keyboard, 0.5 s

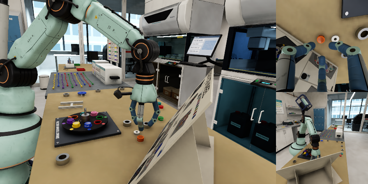R 27 264 526, 1 100 0, 22 0 98, 37, tips 0 -27 147, 23 14 147, -23 14 147. Base. Camera 328, 1 27 96, 100 -4 0

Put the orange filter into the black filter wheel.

> a6 f39 s4 x1
